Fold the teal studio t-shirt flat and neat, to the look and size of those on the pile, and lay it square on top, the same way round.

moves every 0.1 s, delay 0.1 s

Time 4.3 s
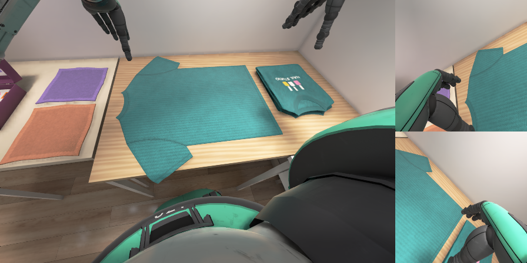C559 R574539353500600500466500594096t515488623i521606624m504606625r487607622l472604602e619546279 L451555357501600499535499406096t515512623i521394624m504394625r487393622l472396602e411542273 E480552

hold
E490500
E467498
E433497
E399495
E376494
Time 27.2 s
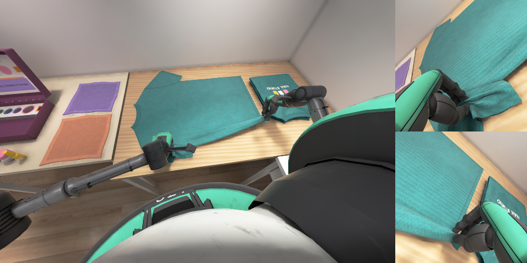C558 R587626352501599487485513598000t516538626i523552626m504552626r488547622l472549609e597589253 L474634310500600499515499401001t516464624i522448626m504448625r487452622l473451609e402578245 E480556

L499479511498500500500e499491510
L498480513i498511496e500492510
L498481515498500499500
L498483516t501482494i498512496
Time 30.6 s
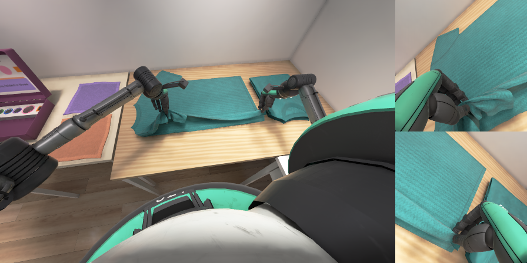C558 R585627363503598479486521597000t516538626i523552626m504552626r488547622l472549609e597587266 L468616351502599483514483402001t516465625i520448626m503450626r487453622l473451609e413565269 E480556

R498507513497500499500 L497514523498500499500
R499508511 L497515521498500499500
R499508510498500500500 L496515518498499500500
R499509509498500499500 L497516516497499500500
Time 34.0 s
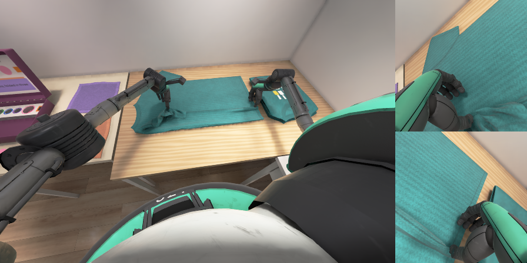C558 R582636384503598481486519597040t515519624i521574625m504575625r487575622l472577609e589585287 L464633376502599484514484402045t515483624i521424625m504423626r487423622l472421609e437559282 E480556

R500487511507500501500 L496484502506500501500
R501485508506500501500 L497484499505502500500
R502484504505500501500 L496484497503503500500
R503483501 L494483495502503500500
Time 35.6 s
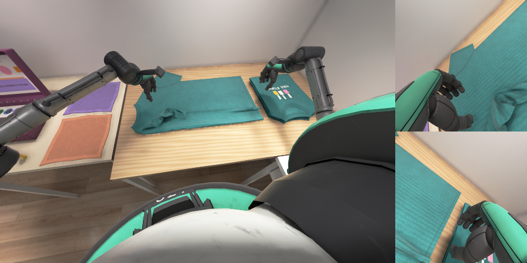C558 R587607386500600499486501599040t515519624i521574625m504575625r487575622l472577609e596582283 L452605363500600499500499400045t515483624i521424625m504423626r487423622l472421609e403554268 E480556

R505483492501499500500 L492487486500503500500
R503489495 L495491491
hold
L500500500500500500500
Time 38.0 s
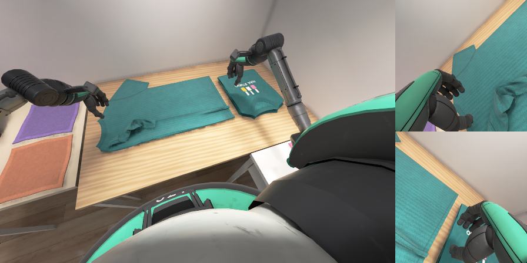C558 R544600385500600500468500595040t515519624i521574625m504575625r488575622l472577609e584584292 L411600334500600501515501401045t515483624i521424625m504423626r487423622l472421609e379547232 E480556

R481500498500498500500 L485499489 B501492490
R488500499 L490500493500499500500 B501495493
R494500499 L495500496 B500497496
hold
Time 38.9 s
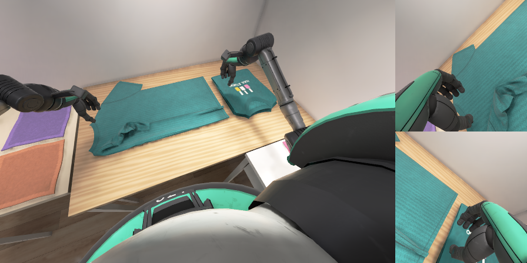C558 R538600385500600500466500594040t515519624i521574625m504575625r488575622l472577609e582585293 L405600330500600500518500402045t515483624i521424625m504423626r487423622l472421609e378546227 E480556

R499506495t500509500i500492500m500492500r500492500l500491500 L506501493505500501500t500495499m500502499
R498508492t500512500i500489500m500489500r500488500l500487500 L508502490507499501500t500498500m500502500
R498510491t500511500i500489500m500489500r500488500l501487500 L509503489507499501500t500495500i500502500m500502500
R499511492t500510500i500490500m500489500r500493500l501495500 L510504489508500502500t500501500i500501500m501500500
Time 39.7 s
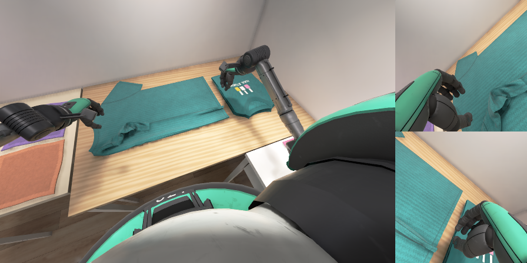C558 R536607380500600500466500594011t515535623i521560625m504562625r487560622l472562609e583588288 L411602324496598518519518403039t515480624i521426625m505425625r487425622l472423609e378546217 E480556

R498516491t500500501i500499500m500499500 L510510490511500502500m499500500
R499517492t500502500i500499500m500499500 L510511492511500502500
R499517493t501510496i500495498m500497499 L509512493511499502500
R499517493t500501500i500499500m500500501 L509512495512499502500
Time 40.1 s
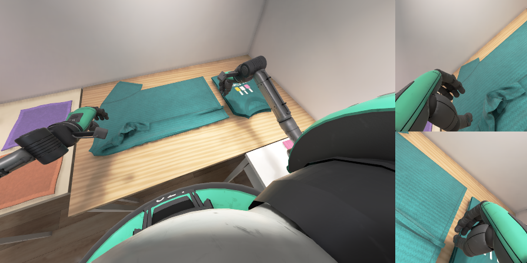C558 R536614376500600500466500594006t515537624i521557625m504559625r487558622l473560609e584590283 L415606321493594532519533407040t515480624i521425625m504425625r487425622l472423609e378548213 E480556

R499517493t501509497i500495498m500498499 L508513497512499503500
R499517494t499493503i500503502m500500501 L507513498511499503500
R499517495t500501500i500499500m500498500 L506513499510500502500
R500517496t499494502i500503501m500500501 L504513501510500502500
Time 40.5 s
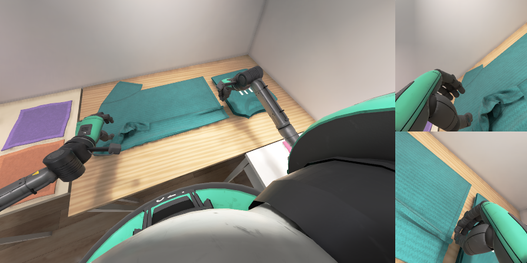C558 R535621374500600500466500594000t516542622i521555624m504557624r487558622l473560609e584591279 L419611320490588547519548414040t515480624i521425625m504425625r487425622l472423609e380553211 E480556

R500517497 L504514502509500502500
R500516497m500501500 L504515502507500502500
R499514497 L503516502506500501500
R500514498 L502515503506500501500
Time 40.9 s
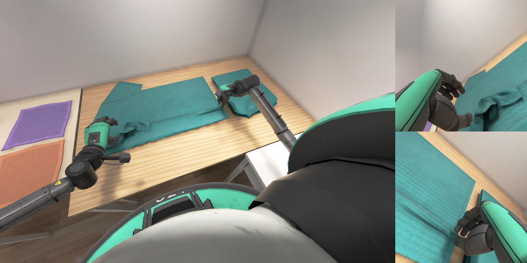C558 R535628372500600500466500594005t515537624i521557625m504557625r487558622l473560609e584593276 L420617321487581557517559421040t515480624i521425625m504425625r487425622l472423609e382559212 E480556

R500513498 L502514503506500501500e505511506
R500511499 L501513503505500501500
R500509499 L501511503504500501500
R500506500 L501507502503500501500
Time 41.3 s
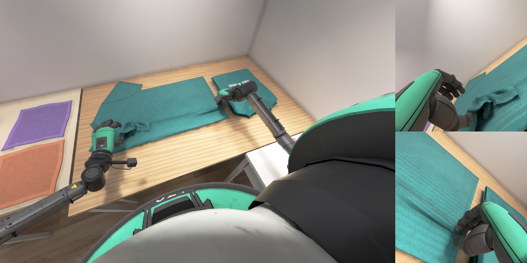C558 R535633371500600500465500594006t515537624i521558625m504557625r487558622l473560609e584593275 L421622322486576564516565426040t515480624i521425625m504425625r487425622l472423609e384564213 E480556

hold
hold
hold
hold
R500502500 L501501500
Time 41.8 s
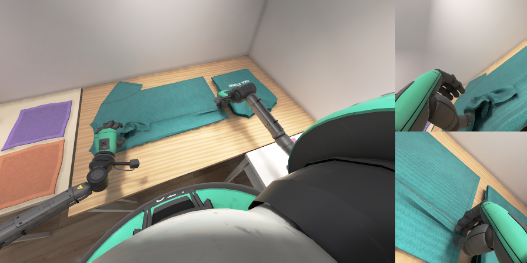C558 R535635371500600500465500594006t515537624i521558625m504557625r488558622l473560609e583594274 L421624323486574566516567428040t515480624i521425625m504425625r487425622l472423609e385566214 E480556

R500504501 L502502501499500500500
R500507501 L502504502
R500507502 L502504502
R500506503 L502504502499500500500
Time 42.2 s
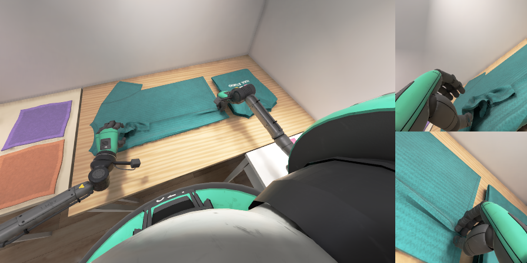C558 R535637372500600500465500594006t515537624i521558625m504557625r487558622l473560609e583594274 L422625324486575565516567427040t515480624i521425625m504425625r487425622l472423609e385567215 E480556

R499504504 L502504502
R499502504 L502504503499500499500
R499501505 L503505503
R498500506 L502505503499500500500
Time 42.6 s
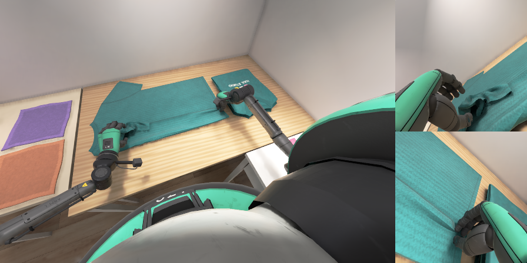C558 R535639373500600500465500594006t515537624i521557625m504557625r488558622l473560609e582594275 L423627324486576564516566426040t515480624i521425625m504425625r487425622l472423609e386568216 E480556

R498500507 L502505503499500500500
R497500508m500501501 L502505503499500500500
R497500509 L502505504499500500500
R496500509 L502505504499500500500
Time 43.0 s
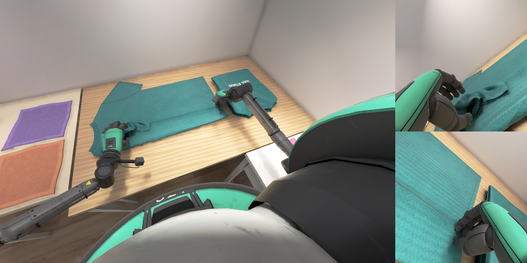C558 R534639376500600500465500594006t515537624i521557625m504557625r487558622l473560609e581594278 L424630326486576563516565425040t515480624i521425625m504425625r487425622l472423609e387570217 E480556

R496500510 L502504504499500500500
R496500510 L502504504499500500500
R496500511 L501504504499500499500
R496500511 L501504504
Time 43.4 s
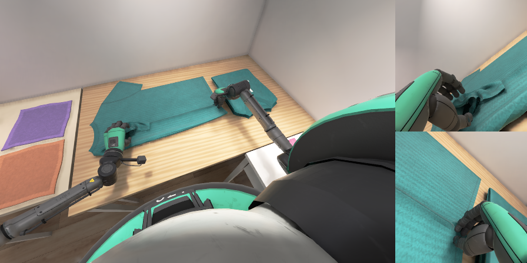C558 R532639380500600500465500594006t515537624i521557625m504557625r487558622l473560609e578593282 L425632327486577562516564424040t515480624i521425625m504425625r487425622l472423609e388571219 E480556

R496500510 L500503505499500500500
R497500509 L500503506
R497500509m500501500 L500503506
R497499508 L500503506
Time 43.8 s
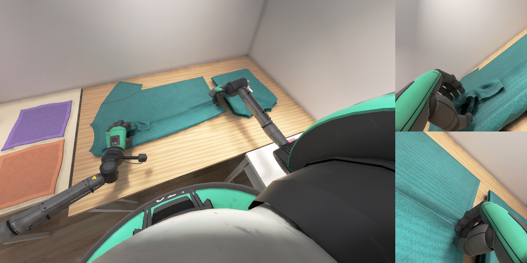C558 R531639384500600500465500594006t515537624i521557625m504557625r487558622l473560609e575593285 L425633330487578561517563424040t515480624i521425625m504425625r487425622l472423609e389572220 E480556

R497498507i500500501 L499502506499500500500
R498494507 L498502507
R499490506 L498502507
R499487505 L499501506
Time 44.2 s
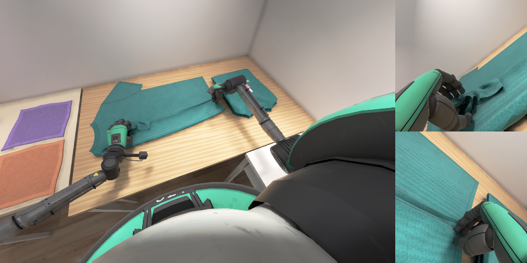C558 R529637387500600500465500594006t515537624i521557626m504558625r487558622l473560609e574592288 L424634332487579560516562423040t515480624i521425625m504425625r487425622l472423609e390573222 E480556

R498485504i500500499m500499500 L498501505
R498486504 L498501505
R499488503 L498501504
R500492502
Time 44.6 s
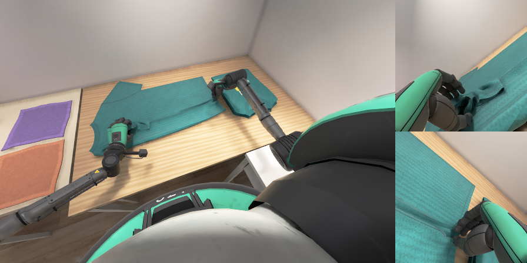C558 R529632389500600500465500594006t515537624i521557625m504557625r487558622l473560609e573591290 L424635334487579560516562423040t515480624i521425625m504425625r487425622l472423609e391574223 E480556

hold
hold
hold
R500497499t500496500i500504500m500504500r500504500l500504500 L500500500t500496500i500503500m500504500r500504500l500504500
R501494499t500490500i500510500m500510500r500509500l500508500 L500500501t500495500i500504500m500505500r500505500l500506500
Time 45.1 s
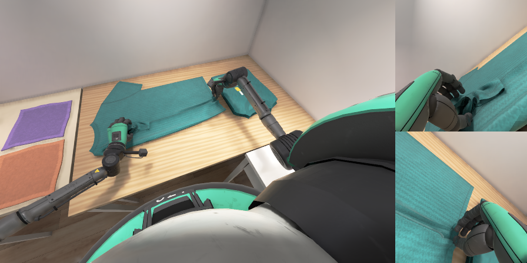C558 R529630389500600500465500594006t515537624i521557625m504557625r487558622l473560609e573590291 L423635335487578561516562423040t515480624i521426625m504425625r487425622l472423609e391574223 E480556

R503491499t500485500i500515500m500512499r500511500l500512500 Li500504500r500505500
R504490499t500486500i500513500m500513500r500509500l500511500 L500500501t500496500i500504500m500505500r500505500l500505500
R503488499m500509500r500510500l500509500 Lt500497500i500504500m500505500r500505500l500505500
R503487498 L500500501t500497500i500504500m500505500r500505500l500505500
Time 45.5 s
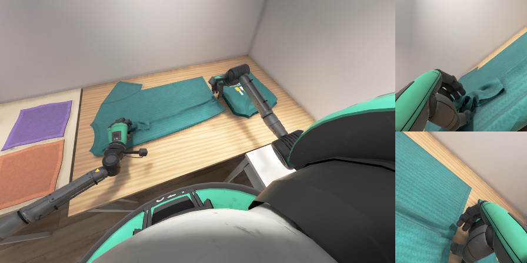C558 R530627389500600500465500594035t515522624i521572625m504571625r487569622l472573609e574590291 L423635335487579560517562423029t515475624i521431625m504432625r488432622l472430609e391574224 E480556

R504486498l500503500 Lt500496500i500504500m500505500r500505500l500505500
R505486499r500501500 L500501501t500496500i500504500m500505500r500505500l500505500
R505485499 Lt500496500i500504500m500505500r500505500l500505500
R504484499 Lt500496500i500504500m500505500r500505500l500505500
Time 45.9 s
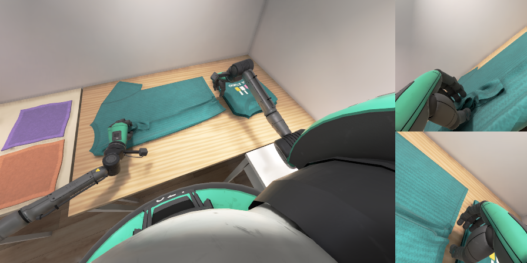C558 R532621388500600500466500594040t515519624i521574625m504574625r487575622l472577609e576589291 L423636335487578561516562423019t515471624i521436625m504438625r488438622l472436609e391574224 E480556

R504485498 L499500500t500496500i500504500m500505500r500505500l500505500
R504485498 Lt500496500i500504500m500505500r500505500l500505500
R505485498 Lt500496500i500504500m500505500r500505500l500505500
R504485499 L500500501t500496500i500504500m500505500r500505500l501505500
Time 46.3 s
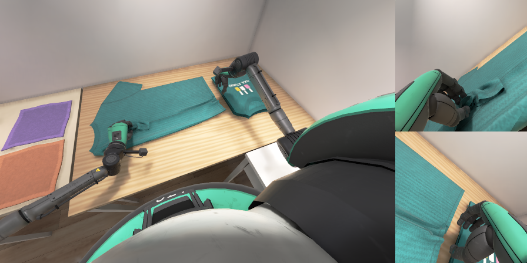C558 R533615388500600500466500594040t515519624i521574625m504574625r487575622l472577609e578588292 L423636336487579560517562423009t515466624i521440625m504444625r487444622l472442609e391574224 E480556

R504486498 Lt500495500i500505500m500505500r500506500l501505500
R504487498 Lt500495500i500505500m500505500r500506500l500505500
R504488499 Lt500495500i500505500m500506500r500505500l500505500
R503489499 Lt500494500i500506500
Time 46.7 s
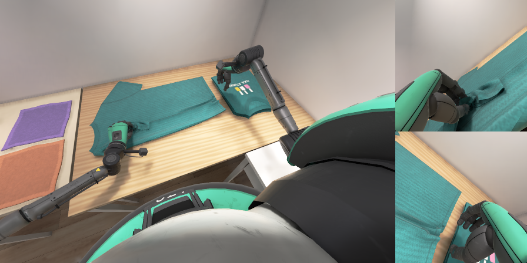C558 R535609387500600500466500594040t515519624i521574625m504574625r487575622l472577609e579587292 L423636336487579560516562423002t515463625i521445626m503449626r487451622l472448609e391575224 E480556

R503490499 Lt500492499i500507499
R502492499 Lt500496499i500508498
R501495500 Lt500488496m501505497
Lt501481494i499509497m501507497
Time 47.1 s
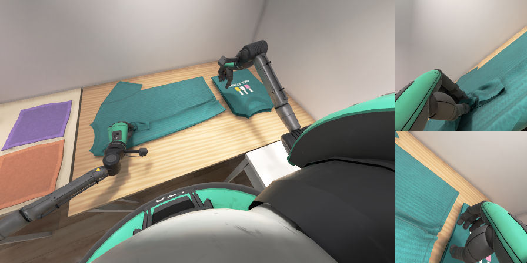C558 R536606387500600500466500594040t515519624i521574625m504574625r487575622l472577609e580586293 L423636336487579561516562423000t515464626i522448626m503450627r487453622l472451609e391575224 E480556

Lt502475491i498511495m501508496
hold
hold
R500503499t500502500i500499500m500498500r500498500l500498500 L500495500498500499500
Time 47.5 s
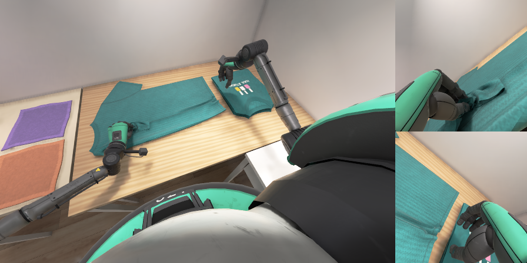C558 R536606387500600500466500594040t515519624i521574625m504574625r487575622l472577609e580586293 L423636336487579560516562423000t516461625i521446626m503452626r487453622l472451609e391575224 E480556

R499507498t500508500i500493500m500492500r500492500l500492500 L499491500497500499500
R499510497t500512500i500489500m500488500r500488500l500488500 L499487501496500499500
R499511496t500508500i500492500m500493500r500493500l500493500 L498487502496500499500e493489503
R499512496t501505499i500498500m500499500r500495500l500495500 L498485503496500499500
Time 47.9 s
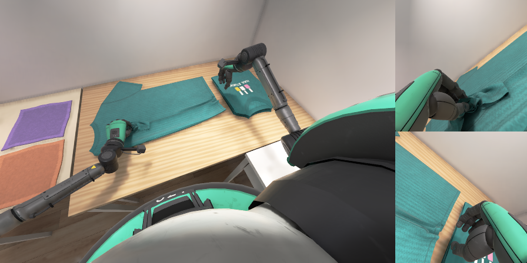C558 R536609386500600500466500594023t515528624i521566625m504565625r487566622l472568609e580586292 L423632336488581557517558421000t516461625i521446626m503452626r487453622l472451609e390573224 E480556

R499512497t501500500i500499500m500498500r500498500 L497485503495500499500
R499513497t501500500m500499500r500498500 L497486503494500499500
R499513496t500506498i500496499m500497499 L496487503494500499500
R499514496t500501500i500499500m500498500 L496489504494500499500
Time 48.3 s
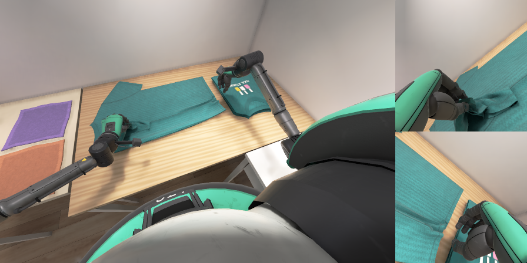C558 R535614385500600500466500594019t516530624i521564625m504564625r487563622l472565609e580588290 L421627337489585551518552417000t516461625i521446626m503452626r487453622l472451609e387568225 E480556

R499514496t500502500m500499500 L495491504494499498500
R499514496t500506499i500497500m500498500 L494493505493498498500
R498514497t500499500i500501500m500500501 L493494507492497498500
R498515497t500504499i500497499m500498499 L492495508491496498500
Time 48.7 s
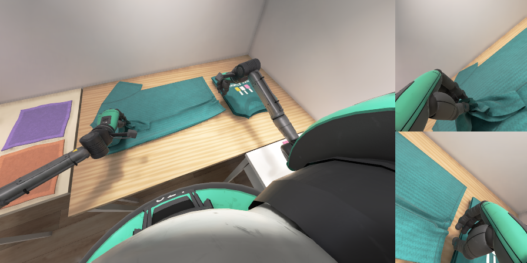C558 R535620383500600500466500594012t516535623i521562625m504562625r487563622l472565609e580589287 L419624339490590543521544412000t516461625i521446626m503452626r487453622l472451609e385564227 E480556

R499514497t499496501i500500501m500501500 L491496509490496497500
R500513497t500502500i500498500m500499499 L490496509490496497500
R499513497t501507498i500496499m500498499 L490496510491496497500
R499513498t500498501i500501500m500500501 L490497510491495498500
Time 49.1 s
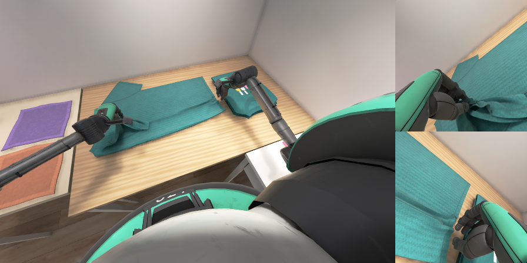C558 R535625382500600500465500594012t515534623i521561625m504561625r487563622l472565609e580591285 L416622342492595529527530409000t516461625i521446626m503452626r487453622l472451609e385562232 E480556

R499512498m500501501 L489498510491495498500
R500511499i500503501 L491498510491496497500
R500511499 L491499509492496497500
R500510500 L492501508492495497500e503494515
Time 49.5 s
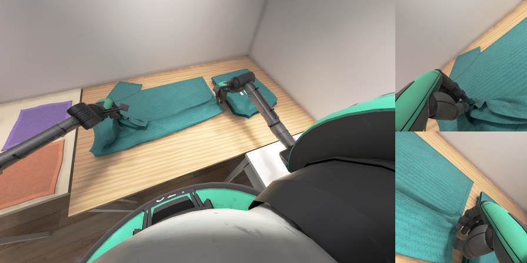C558 R534631381500600500465500594015t515532624i521562625m504562625r487563622l472565609e580592283 L412622346494598517534518408000t516461625i521446626m503452626r487453622l472451609e386560238 E480556

R500510499 L492502508492495497500
R500509499 L493504508492496497500
R500509500 L493505508493496496500
R500508500 L493506507493496496500
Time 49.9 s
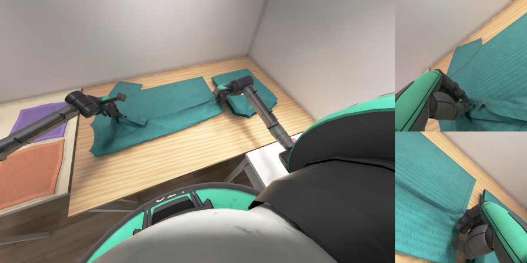C558 R534634381500600500465500594015t515532624i521562625m504562625r487563622l472565609e579592283 L409623348498600505541505409000t516461625i521446626m503452626r487453622l472451609e388558245 E480556

R500507500 L494507506493496497500
R500506500 L495508506494496498500
R500505500 L496508506495496498500
R501505500 L495508505495496498500
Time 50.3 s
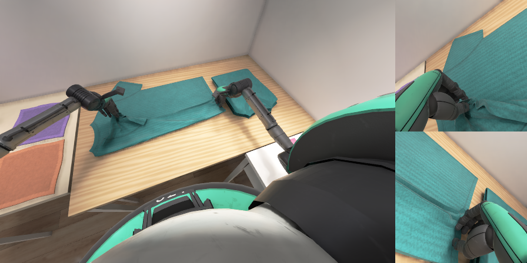C558 R534637381500600500465500594015t515532624i521562625m504562625r487563622l473565609e579593282 L407626351503600496546495411000t516461625i521446626m503452626r487453622l472451609e391558250 E480556

R501505500l499500500 L496508505495497498500
R501504500 L497507504496497498500
R500503500 L498506503496498498500
Rl498500500 L499503502
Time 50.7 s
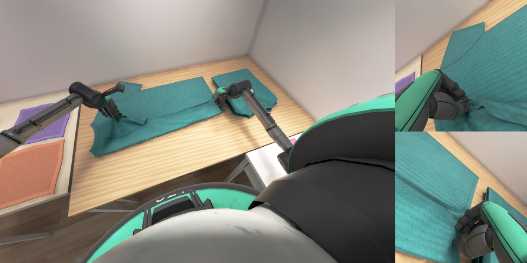C558 R534639381500600500465500594015t515532624i521562625m504562625r487563622l474564609e578593282 L405630352506599490550488414000t516461625i521446626m503452626r487453622l472451609e394559254 E480556

L499501501
R501502500
Rl498500500
Rm500501500
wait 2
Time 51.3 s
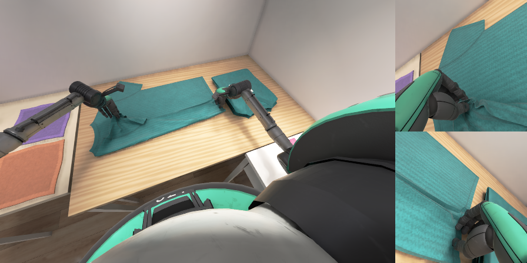C558 R534639381500600500465500594015t515532624i521562625m504562625r487563622l473564609e578593282 L405630353507599488550486414000t516461625i521446626m503452626r487453622l472451609e395559256 E480556

R501502498 L501500500
R501502496
R502502494 L502499500
R502502493 L502499500499499500500
R502502493 L503499500
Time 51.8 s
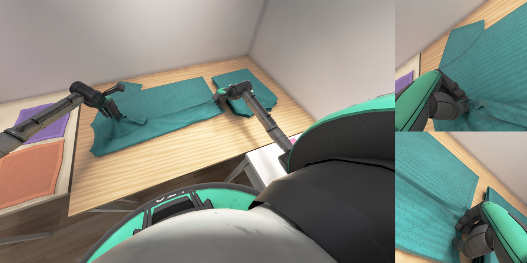C558 R535639380500600500465500594015t515532624i521562625m504562625r487563622l472564609e579593281 L405630352507599488550486414000t516461625i521446626m503452626r487453622l472451609e395559256 E480556

R502502492 L503499500
R503502491l501500500 L503499499500500499500
R503502491 L502499499
R502502491 L502499499
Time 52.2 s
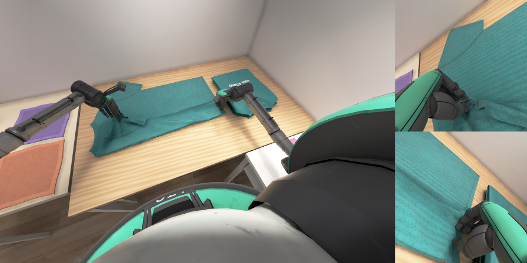C558 R535639377500600500465500594015t515533624i521562625m504562625r487563622l472564609e580593279 L406630352508599487550485415000t516461625i521446626m503452626r487453622l472451609e395559256 E480556

R502502491t500498500 L503499500499500500500
R502502490i499499500 L504499499
R502502490 L504499499
R502502490 L503499499
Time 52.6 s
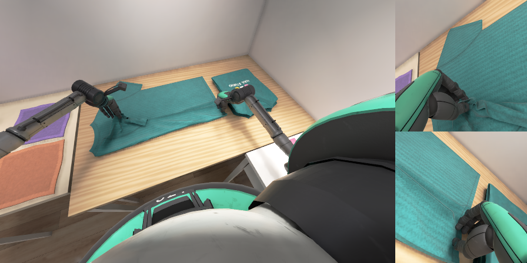C558 R536639374500600501465500594015t515532624i521562626m504562625r487563622l473564609e582594276 L408630352508599486550484415000t516461625i521446626m503452626r487453622l472451609e395559256 E480556

R503502491i500499500m500500501 L503499499499500499500
R503502491 L503499500
R502502492t499498501 L502499500
R502502492 L502499500
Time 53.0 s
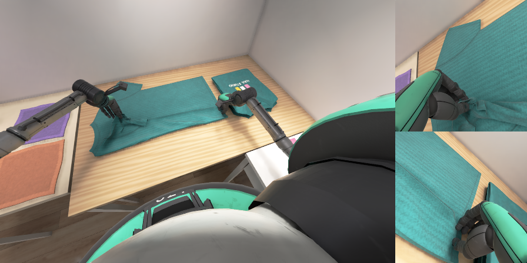C558 R537639370500600501465500594015t515532624i520562626m504562626r487563622l473564609e584594273 L409629352509599486550483415000t516461625i521446626m503452626r487453622l472451609e396559256 E480556

R502502493i501499499 L502499499
R502502493 L502499499
R502502494 L502499500
hold
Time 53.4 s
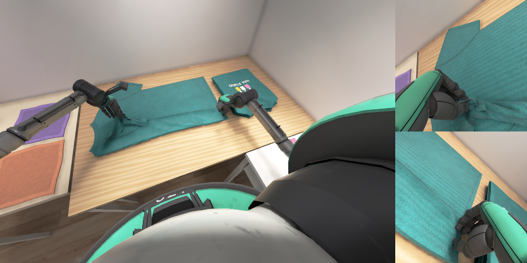C558 R538639368500600501465500594014t515532624i521561625m504562626r487563622l473564609e585594270 L410629351509599486550483415000t516461625i521446626m503452626r487453622l472451609e395559256 E480556

Ri500500501
hold
Rt500497501i500500501
Ri500501500m500500499
hold
L501499499
L502494497500501500500
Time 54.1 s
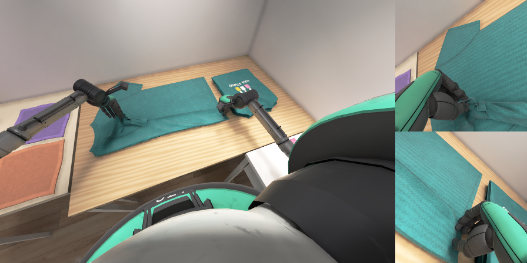C558 R538639367500600500466500594014t515532625i521561625m504562625r487563622l473564609e586594270 L410629351509599486550483415000t516461625i521446626m503452626r487453622l472451609e396559256 E480556

Rt500497500 L504488493501502501500
Rm500501501 L506483490501502501500
Ri500501500 L507481488502502501500e488491489
R500502499 L507479486502503501500
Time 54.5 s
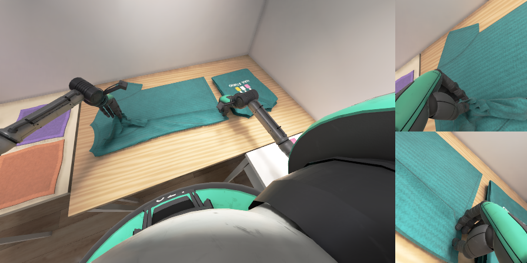C558 R538639367500600500465500594015t515532624i521561625m504562625r487563622l473564609e586594270 L412624348508599487548485414000t516461625i521446626m503452626r487453622l472451609e393558254 E480556

L508479484502503501500
L509480482502503501500
L510480481502503501500
L511482479503504501500
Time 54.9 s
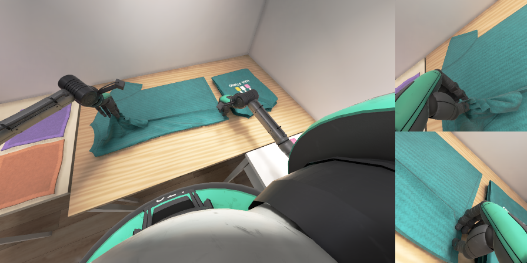C558 R538639367500600500465500594015t515532624i521562625m504562625r487563622l473564609e586594270 L415615342505599490545489411000t516461625i521446626m503452626r487453622l472451609e388555248 E480556

L512483478503504502500
Ri499501501 L511485476503504502500
L512485476503504501500
L512488474503504501500
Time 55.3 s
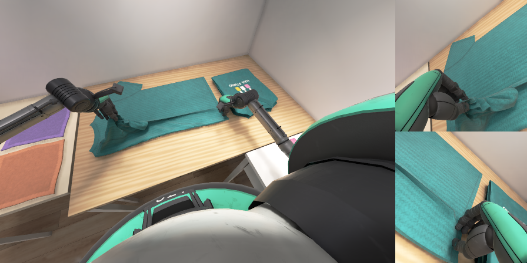C558 R538639367500600500465500594015t515532624i521562625m504562625r487563622l473564609e586594270 L419609333502600495540495409000t516461625i521446626m503452626r487453622l472451609e384552240 E480556

Rm500500501 L512490474503504501500e492492481
L511494474502503501500e493492482
Ri501502500 L511497474502502501500
L511500474t501479492
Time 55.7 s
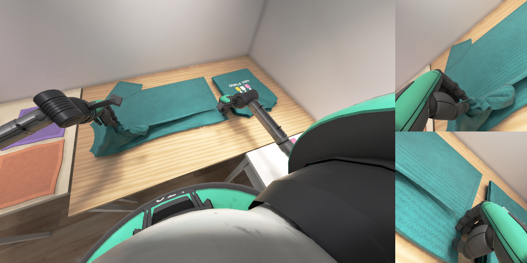C558 R538639367500600500465500594016t515531624i520562626m504562626r487563622l473564609e586594270 L424605322500600499536499407000t516461625i521446626m503452626r487453622l472451609e380550232 E480556

L510502474500501500500
Rm500501500 L509503476
Rt499499501i500501500 L508504479
L505503487
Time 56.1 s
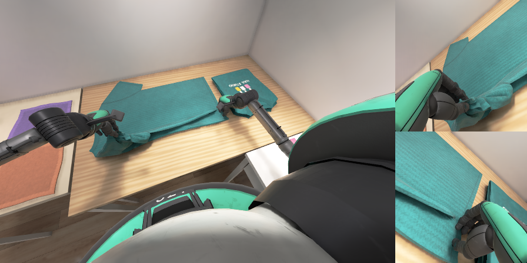C558 R538639367500600500465500594016t515531624i521562626m504562626r487563622l473564609e586594270 L428606312500600500535500406000t516461625i521446626m503452626r487453622l472451609e379549225 E480556

hold
hold
Ri501500500
Ri500499500
